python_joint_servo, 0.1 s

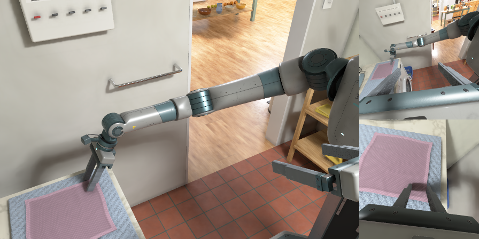R joints 54 39 -38 54 -128 63 2, 834 -517 925, 50 -1 -87, -1 -100 0, 50. L joints 62 30 -24 129 -75 85 -3, 443 27 1331, -5 -86 -51, -100 7 -3, 128. Torso joints 820. Camera 891 294 1763, -39 -71 -59, -88 48 0
right.servo_j([0.938, 0.685, -0.666, 0.946, -2.242, 1.103, 0.033])
right.gripper.move(0.050)
left.servo_j([1.087, 0.516, -0.412, 2.243, -1.312, 1.482, -0.059])
left.gripper.move(0.128)
torso.move(0.820)

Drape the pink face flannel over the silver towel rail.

right.servo_j([0.934, 0.683, -0.667, 0.940, -2.242, 1.096, 0.030])
